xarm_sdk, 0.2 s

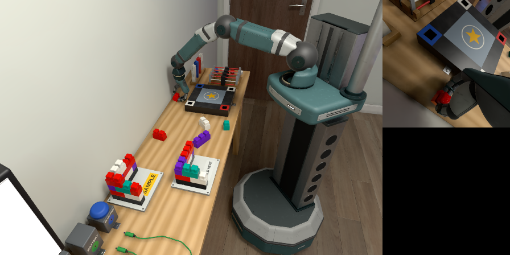R 446 -526 34, 44 -41 -80, -59 54 -60, 27, tips 15 26 124, 21 68 125, 4 68 125. Base. Camera 765 744 845, -23 -74 -63, -94 34 -6
arm.set_servo_cartesian([446.4, -526.3, 34.4, -143.0, 0.0, -132.6])
arm.set_gripper_position(238)
arm.move_thumb(15.2, 25.8, 123.8)
arm.move_index(21.2, 67.7, 125.0)
arm.move_middle(4.0, 67.8, 125.2)
base.move(0.0, 0.0, 0.0)

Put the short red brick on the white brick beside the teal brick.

arm.set_servo_cartesian([447.7, -524.7, 59.2, -143.0, 0.0, -132.1])
arm.set_gripper_position(110)
arm.move_thumb(16.5, 42.3, 119.6)
arm.move_index(20.8, 58.0, 122.6)
arm.move_middle(4.1, 61.2, 123.1)
